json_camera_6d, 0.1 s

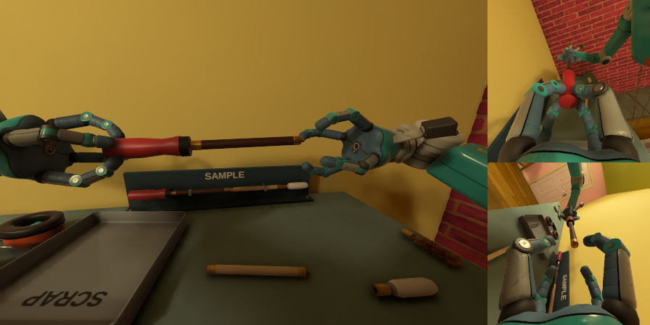R 117 -24 264, -99 4 -15, -14 -59 79, 60, tips 0 -37 123, 37 0 123, 0 37 123, -37 0 123. L -175 -21 219, 99 -6 14, 12 -25 -96, 21, tips 0 14 121, 15 0 121, 0 -20 122, -19 0 122. Base. Camera 1092, 0 -97 -24
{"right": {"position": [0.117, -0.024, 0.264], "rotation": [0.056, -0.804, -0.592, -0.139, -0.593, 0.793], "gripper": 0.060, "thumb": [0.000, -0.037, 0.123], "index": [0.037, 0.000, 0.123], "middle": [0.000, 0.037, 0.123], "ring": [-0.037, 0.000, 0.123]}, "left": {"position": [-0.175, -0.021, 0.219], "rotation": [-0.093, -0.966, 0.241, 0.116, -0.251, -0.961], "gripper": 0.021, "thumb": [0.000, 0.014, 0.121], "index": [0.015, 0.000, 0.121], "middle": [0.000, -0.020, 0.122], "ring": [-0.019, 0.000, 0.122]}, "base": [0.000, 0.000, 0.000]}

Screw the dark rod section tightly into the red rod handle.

{"right": {"position": [0.116, -0.025, 0.264], "rotation": [0.056, -0.804, -0.591, -0.140, -0.593, 0.793], "gripper": 0.060, "thumb": [0.000, -0.037, 0.123], "index": [0.037, 0.000, 0.123], "middle": [0.000, 0.037, 0.123], "ring": [-0.037, 0.000, 0.123]}, "left": {"position": [-0.174, -0.022, 0.219], "rotation": [-0.121, -0.884, 0.451, 0.087, -0.462, -0.883], "gripper": 0.006, "thumb": [-0.002, -0.004, 0.110], "index": [-0.017, -0.010, 0.095], "middle": [-0.007, 0.024, 0.080], "ring": [0.024, -0.006, 0.077]}, "base": [0.000, 0.000, 0.000]}
